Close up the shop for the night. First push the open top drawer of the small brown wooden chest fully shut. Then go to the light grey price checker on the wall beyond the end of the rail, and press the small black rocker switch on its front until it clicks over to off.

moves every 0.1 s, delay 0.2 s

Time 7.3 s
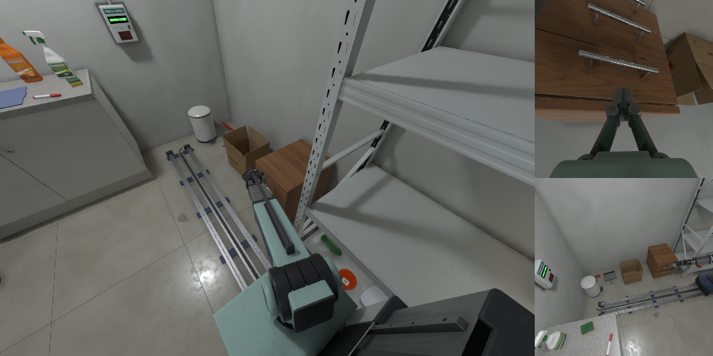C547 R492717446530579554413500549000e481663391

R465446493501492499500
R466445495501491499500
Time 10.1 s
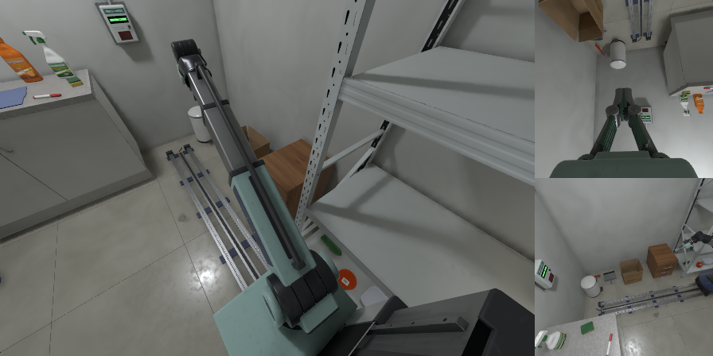C547 R415572459465568564412500452000e445542405

R477449513501493501500
R481457511501494500500
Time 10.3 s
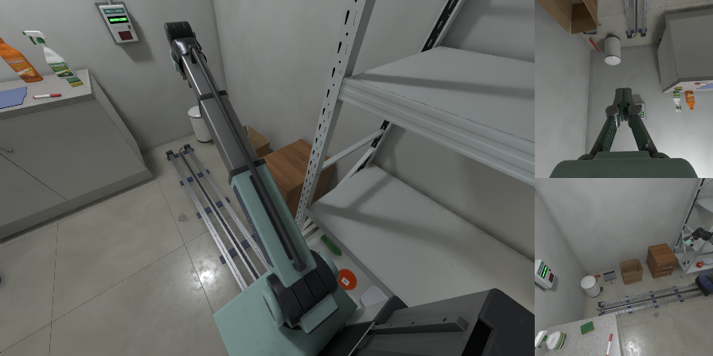C547 R410561462461568562415500447000e443533409

R486467509
R490477506501498501500
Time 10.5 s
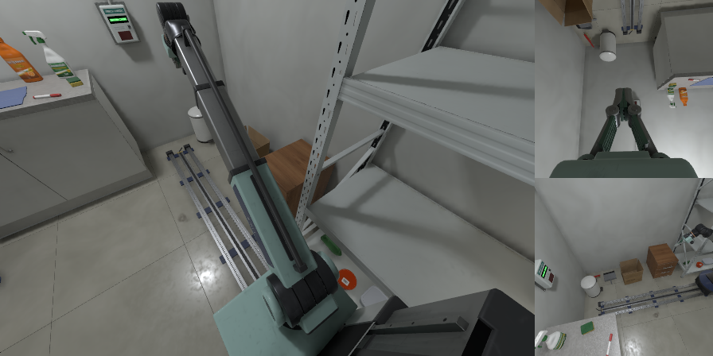C547 R406552464458567561417500444000e440525412

R495488504500499501500
hold
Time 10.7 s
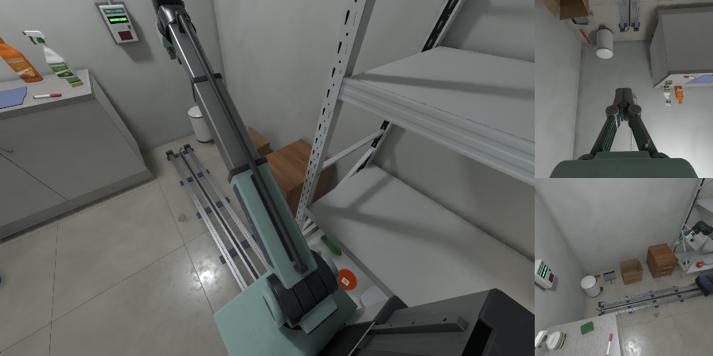C547 R404546465457567560419500442000e439521413

hold
R500500500
